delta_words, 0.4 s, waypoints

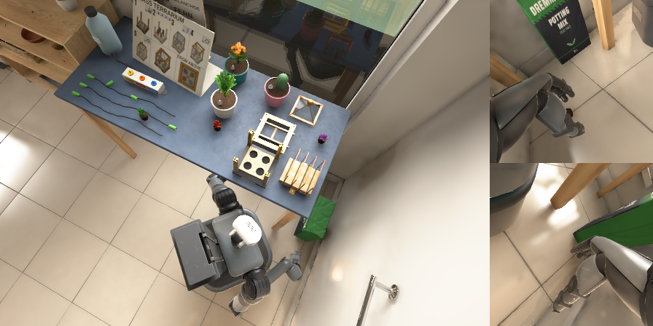R 363 1789 -35, 21 93 -29, 19 26 95, 96, tips 17 -13 122, 29 106 123, 6 107 125, -18 107 121. L 190 1814 581, -7 99 -13, -83 2 56, 59, tips 16 -9 124, 27 -85 124, 6 -85 125, -13 -40 66. Base. Camera 1924, 3 94 34, 100 -3 0

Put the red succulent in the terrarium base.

R right 0t500500500i500500500m500500500r500500500 L right 73 down 43 away 14 tipnear 1 cw 1 tipleft 2 open 1t500500500i500500500m500499500r500500500 B500500500
